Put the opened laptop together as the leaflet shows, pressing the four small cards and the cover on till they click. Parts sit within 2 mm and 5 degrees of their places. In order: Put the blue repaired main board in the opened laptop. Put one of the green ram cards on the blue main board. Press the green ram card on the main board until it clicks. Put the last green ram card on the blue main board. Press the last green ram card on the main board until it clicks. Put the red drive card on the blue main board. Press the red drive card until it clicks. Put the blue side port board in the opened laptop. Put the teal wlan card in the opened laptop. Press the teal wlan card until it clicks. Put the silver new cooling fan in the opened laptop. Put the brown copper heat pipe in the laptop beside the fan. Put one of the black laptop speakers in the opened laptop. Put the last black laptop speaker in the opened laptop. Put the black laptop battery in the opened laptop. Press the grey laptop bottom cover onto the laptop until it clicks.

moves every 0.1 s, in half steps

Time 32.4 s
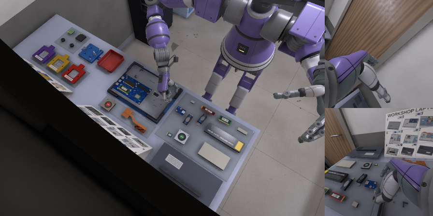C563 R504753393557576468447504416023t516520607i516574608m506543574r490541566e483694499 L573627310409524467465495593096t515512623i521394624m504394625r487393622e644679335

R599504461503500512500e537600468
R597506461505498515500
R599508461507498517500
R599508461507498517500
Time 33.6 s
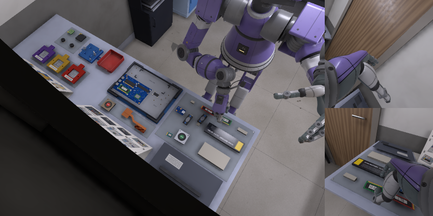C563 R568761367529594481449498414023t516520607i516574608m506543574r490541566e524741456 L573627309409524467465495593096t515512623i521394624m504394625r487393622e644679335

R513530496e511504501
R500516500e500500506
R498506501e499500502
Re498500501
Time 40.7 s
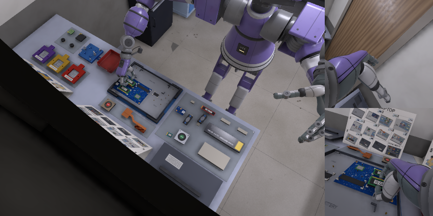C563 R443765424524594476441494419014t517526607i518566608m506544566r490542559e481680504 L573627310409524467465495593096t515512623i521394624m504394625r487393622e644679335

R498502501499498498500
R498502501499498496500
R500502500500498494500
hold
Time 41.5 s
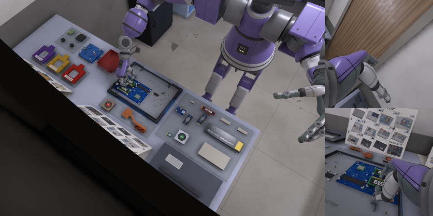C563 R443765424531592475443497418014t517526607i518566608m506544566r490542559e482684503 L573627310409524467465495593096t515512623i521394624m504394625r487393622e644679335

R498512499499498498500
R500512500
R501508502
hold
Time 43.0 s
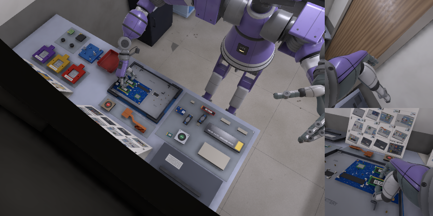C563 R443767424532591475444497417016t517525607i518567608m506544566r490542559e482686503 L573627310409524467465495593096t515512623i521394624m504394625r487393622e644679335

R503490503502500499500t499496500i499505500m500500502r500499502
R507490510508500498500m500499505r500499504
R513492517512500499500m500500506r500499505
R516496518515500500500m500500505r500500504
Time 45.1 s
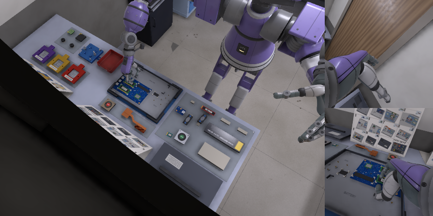C563 R453759426536592484443508418011t517528605i518566605m506544571r490540563e480671505 L573627310409524467465495593096t515512623i521394624m504394625r487393622e644679335

R583474463487502485500i499504502m500500502
R591486461487502483500m500500503
R594488458487500483500t500499500m500500501
R593488456487500483500
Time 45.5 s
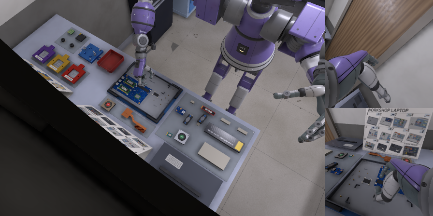C563 R471756418545586476443507418017t517524606i517570608m506543574r490540566e480667505 L573627310409524467465495593096t515512623i521394624m504394625r487393622e644679335

R593490456487502483500
R577492463488502487500
R564494469491500490500
R557494473493500492500
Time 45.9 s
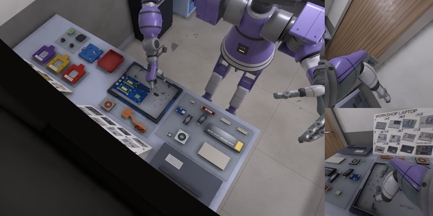C563 R488753409553579469444505418017t517524606i517570608m506543574r490540566e480672505 L573627310409524467465495593096t515512623i521394624m504394625r487393622e644679335

R555496475494500493500
R551498477
R546500480
R544500479498502501500
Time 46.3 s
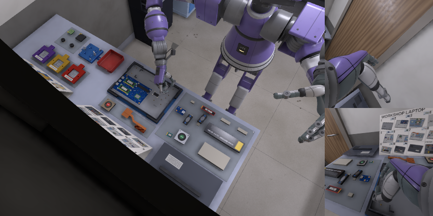C563 R501753403555577466444504417017t517524606i517570608m506543574r490540566e482681506 L573627310409524467465495593096t515512623i521394624m504394625r487393622e644679335

R555502474499500502500e522568504
R577506465502500508500e537602498
R592508458506500513500e551628483
R595508455507500517500e560634464
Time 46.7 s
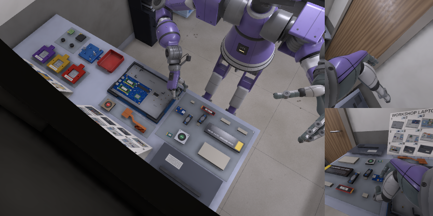C563 R518754395549581468443502418017t517524606i517570608m506543574r490540566e490702505 L573627310409524467465495593096t515512623i521394624m504394625r487393622e644679335

R597508453508500521500e567628443
R597510455510500520500e574618426
R597512455509500518500e580604416
R597514455509500518500
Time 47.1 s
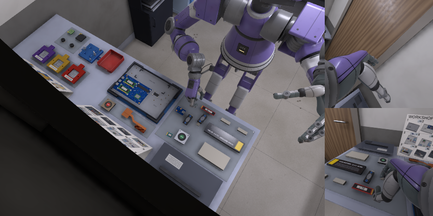C563 R539757385537589474443500418017t517524606i517570608m506543574r490540566e506728490 L573627310409524467465495593096t515512623i521394624m504394625r487393622e644679335

R595516455509498518500
R583526463509498516500
R559532474506500513500
R528532488
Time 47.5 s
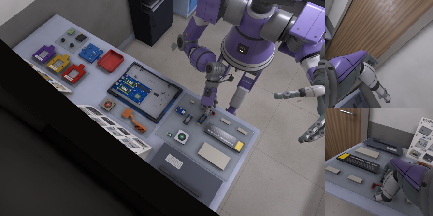C563 R554763377527594479443498418017t517524606i517570608m506543574r490540566e523740474 L573627309409524467465495593096t515512623i521394624m504394625r487393622e644679335

R506524498
R499512502
hold
hold
hold
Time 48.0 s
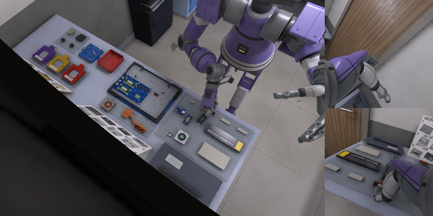C563 R554765378527594479443498418017t517524606i517570608m506543574r490540566e524740475 L573627310409524467465495593096t515512623i521394624m504394625r487393622e644679335

hold
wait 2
R500504500
R499510498
R499516498e494498502
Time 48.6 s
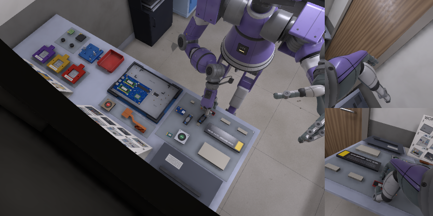C563 R554766377527594479443498418017t517524606i517570608m506543574r490540566e524740475 L573627310409524467465495593096t515512623i521394624m504394625r487393622e644679335

R500520500
R500516500
R500510500
R500506500
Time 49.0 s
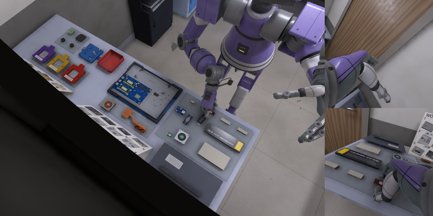C563 R554769377527594479443498418017t517524606i517570608m506543574r490540566e523740476 L573627310409524467465495593096t515512623i521394624m504394625r487393622e644679335

hold
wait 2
Rt501505500i501495500
hold
Ri501495500
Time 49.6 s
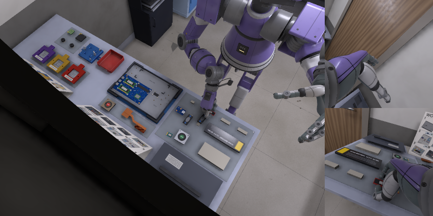C563 R554770377527594479443498418012t517528606i518566608m506543574r490540566e523740476 L573627310409524467465495593096t515512623i521394624m504394625r487393622e644679335

Ri500495500
Rt500501500i500495500
Rt500502500i500495500
Rt500500499i500499499
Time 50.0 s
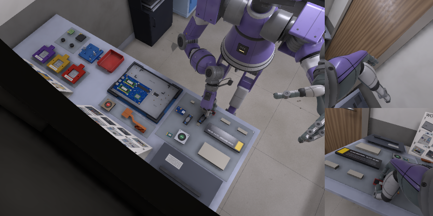C563 R554770377527594479443498418008t518529607i518562608m506543574r490540566e523740476 L573627310409524467465495593096t515512623i521394624m504394625r487393622e644679335

Rt500502498i501497498m500500498r500500498
Rt500505497i501495497m500500497r500500497
Rt500505498m500500497r500500497
Rt500506498i501493497m500500497r500500497
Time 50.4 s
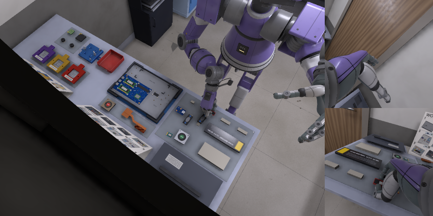C563 R554770377527594479443498418008t518530606i518563608m506543571r490540563e523740476 L573627310409524467465495593096t515512623i521394624m504394625r487393622e644679335

Rm500500497r500500497
Rm500500497r500500497
Rm500500497r500501497
hold
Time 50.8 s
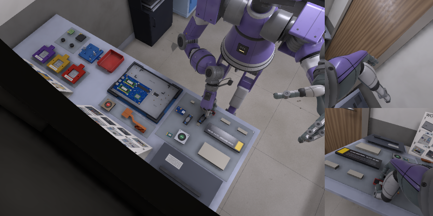C563 R554770377527594479443498418008t518530607i518562608m506544567r490541559e523740476 L573627310409524467465495593096t515512623i521394624m504394625r487393622e644679335

R500494500m500500497r500501497
R500482500
R490464503
R476446509m500501498r500501499
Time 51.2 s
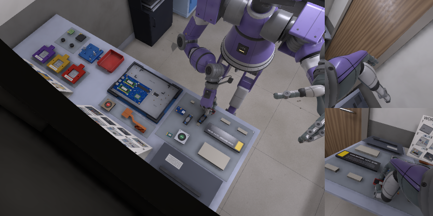C563 R553764378527594479443498418008t518530607i518562608m506544565r490542556e523740475 L573627310409524467465495593096t515512623i521394624m504394625r487393622e644679335

R451446518
R423458529e431466529
R406474534
R400482536
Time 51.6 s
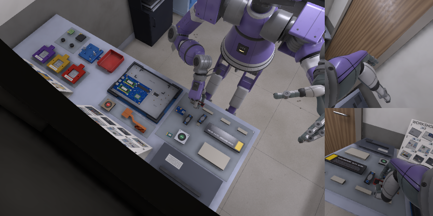C563 R535756384527594479443498418009t518530607i518562608m506545563r490543556e510733481 L573627310409524467465495593096t515512623i521394624m504394625r487393622e644679335

R401486538
R401486538
R400488536
R399494538e443404554
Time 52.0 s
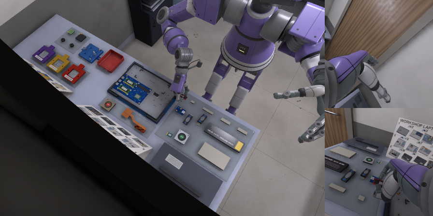C563 R517753392527594479444498417009t518530607i518562608m506545563r490543556e496717495 L573627310409524467465495593096t515512623i521394624m504394625r487393622e644679335

R399500538e450398548
R400506536501502502500e457400540
R402510535e467406529
R402514537
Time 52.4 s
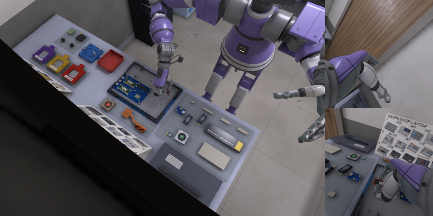C563 R492754401527594479443498418009t518530607i518562608m506545563r490543556e486695504 L573627310409524467465495593096t515512623i521394624m504394625r487393622e644679335

R401516538502500499500
R401516538
R408520533
R419528528
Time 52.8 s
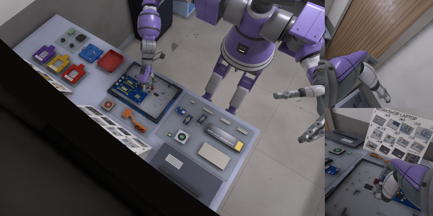C563 R471759410527594480443499418009t518530607i518562608m506545563r490543556e482680505 L573627310409524467465495593096t515512623i521394624m504394625r487393622e644679335

R445532518
R476534509
R497526503
hold
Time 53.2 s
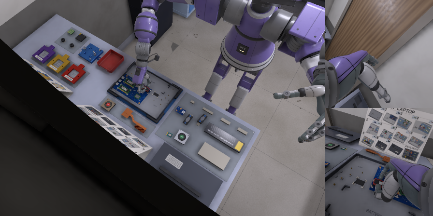C563 R466765412527594480443499418009t518530607i518562608m506545563r490543556e482683505 L573627310409524467465495593096t515512623i521394624m504394625r487393622e644679335

R500502500
hold
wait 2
R500502500499500502500
hold
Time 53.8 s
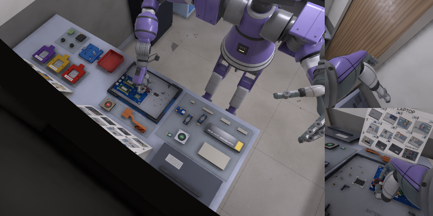C563 R466765412526594480443498418009t518530607i518562608m506545563r490543556e482684505 L573627310409524467465495593096t515512623i521394624m504394625r487393622e644679335

R500508500498500501500
R500512500
R500512500
R499508498
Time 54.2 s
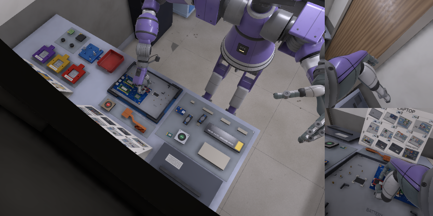C563 R466767412526594479443497418009t518530607i518562608m506545563r490543556e483686505 L573627310409524467465495593096t515512623i521394624m504394625r487393622e644679335

Rt500506496i501493498
R500502500
hold
hold
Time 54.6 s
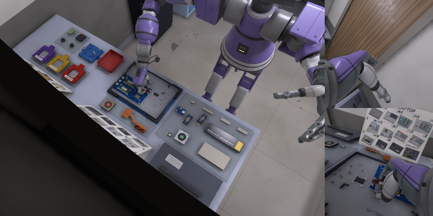C563 R466767411526594479443497418008t518530607i518563609m506545563r490543556e483686505 L573627310409524467465495593096t515512623i521394624m504394625r487393622e644679335

R500498500t500504497i501494497
Rt500502499i500498499
R500498500t500499500i500501500
R500496500t500498500
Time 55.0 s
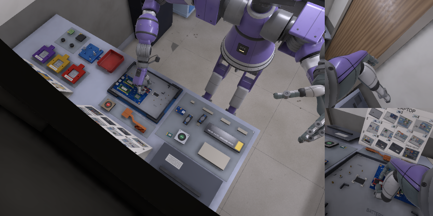C563 R466767411526594479443497418009t518530607i518563609m506545563r490543556e483686505 L573627310409524467465495593096t515512623i521394624m504394625r487393622e644679335

R501492502t500497500i500502500
R501490504t499494501i499507500m500499504r500499504
R500490513505500496500t499496500i499506499m500500506r500498506
R497494524508500493500m500500506r500498507
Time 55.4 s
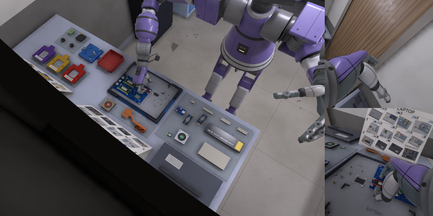C563 R466765413527594481443499418017t517524607i517569609m506544567r490541559e482683505 L573627310409524467465495593096t515512623i521394624m504394625r487393622e644679335

R496498530510500491500i500500499m500500506r500499505
R496500530510500491500m500499505r500500504
R497502520507500494500
R501508510503500497500m500500502
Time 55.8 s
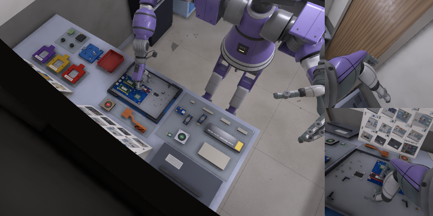C563 R466765419532594486443508418017t517524607i517569608m506543573r490541565e481677505 L573627310409524467465495593096t515512623i521394624m504394625r487393622e644679335

R501512504
R500514500
R498512501
R501514502
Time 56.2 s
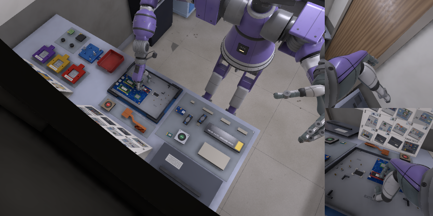C563 R466767419533594486443508418016t517524607i517567606m506543574r490541566e481679505 L573627310409524467465495593096t515512623i521394624m504394625r487393622e644679335

Ri499502502
Ri499503503
Ri499504503
Ri499504504
R501508504t500503500i499501503
R501500504t500502500i499501502
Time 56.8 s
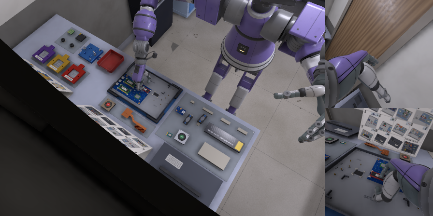C563 R465767419532594486443507418016t517524607i518567606m506543574r490541566e482680505 L573627310409524467465495593096t515512623i521394624m504394625r487393622e644679335

R505488503t500504498i500498500m500500498r500500499
R513466494t501506498i501494499m500500497r500500497
R525448480498500499500t501506498i501494498m500500497
R548454463494500495500t501505499i501496499m500500497r500500497
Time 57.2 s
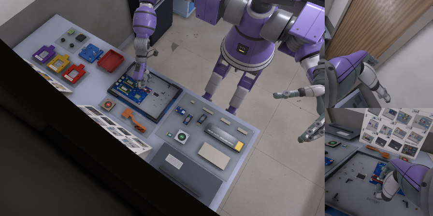C563 R468761417533593486443508418007t518531605i518562606m506543571r490541563e480673505 L573627310409524467465496593096t515512623i521394624m504394625r487393622e644679335

R566470447492500494500t500497502i499503502m500500502r500499503
R574480441492500494500i499504502m500500502
R578486440493500496500m500500502r500500503
R578492440494500502500m500500502
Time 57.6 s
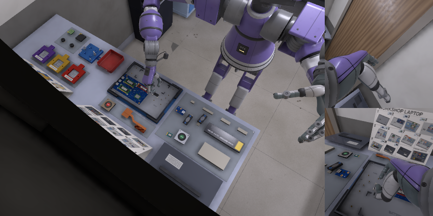C563 R484756405536591481443505418010t518529606i517565608m506543572r490540566e482683504 L573627310409524467465495593096t515512623i521394624m504394625r487393622e644679335

R580498439498500509500
R578502440505500515500
R579506437508500521500
R581510435512500526500
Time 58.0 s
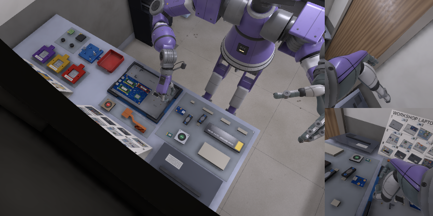C563 R501756391527595483443501418011t518528607i517565608m506543574r490540566e489709494 L573627310409524467465495593096t515512623i521394624m504394625r487393622e644679335

R578516438514500527500
R566524449511500524500
R553532461508500521500
R529532479506500513500
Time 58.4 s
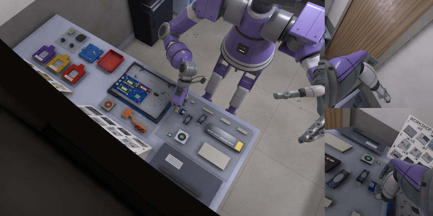C563 R513760380511599491443499418011t518528607i517565608m506543574r490540566e499727474 L573627309409524467464495593096t515512623i521394624m504394625r487393622e644679335

R508528493e505508490
R500516500e497498503
hold
hold
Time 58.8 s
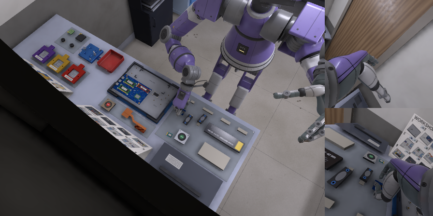C563 R515765378507599493443498418011t518528607i517565608m506543574r490540566e500728473 L573627310409524467465495593096t515512623i521394624m504394625r487393622e644679335

hold
R500504500
R500510500
R500516500
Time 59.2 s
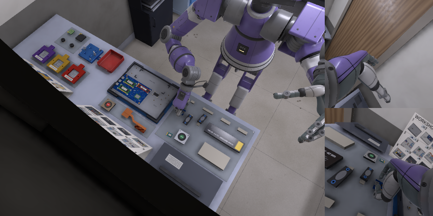C563 R515766379507599493443498418011t518528607i517565608m506543574r490540566e500728473 L573627310409524467465495593096t515512623i521394624m504394625r487393622e644679335

R500520500499498498500
R501516502
R499510502500500500500
R498506501
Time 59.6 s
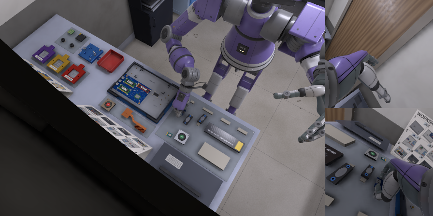C563 R515769379508599493443498418011t518528607i517565608m506543574r490540566e501728474 L573627310409524467465495593096t515512623i521394624m504394625r487393622e644679335

hold
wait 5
R501498498
hold
R500500500
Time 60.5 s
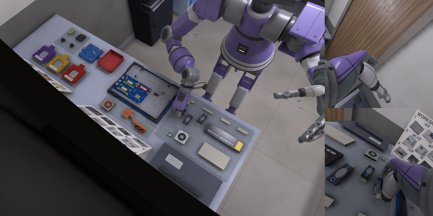C563 R515769378508599493443498418011t518528607i517565608m506543574r490540566e501729474 L573627310409524467465495593096t515512623i521394624m504394625r487393622e644679335

hold
Rt500503500i500497500
Rt500505500i501495500
Ri501495500
Rt500503500i501495500
